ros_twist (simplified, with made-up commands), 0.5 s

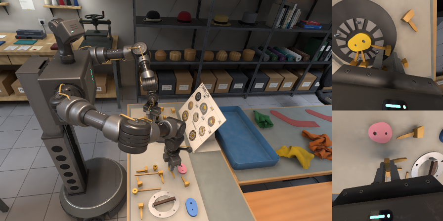R 528 -407 74, 1 0 -100, 17 -98 0, 14. L 481 -28 77, 0 0 -100, -78 63 0, 24. Base. Camera 328 -964 904, 20 77 -61, 98 -20 7

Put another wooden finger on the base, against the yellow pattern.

right_twist: {linear: {x: 0.087, y: 0.186, z: 0.042}, angular: {x: 0.00, y: 0.00, z: -1.26}}
right_gripper: {position: 0.008}
left_twist: {linear: {x: 0.074, y: 0.126, z: 0.014}, angular: {x: 0.00, y: -0.01, z: 1.22}}
left_gripper: {position: 0.024}
cmd_vel: {linear: {x: 0.000, y: 0.000}, angular: {z: 0.000}}
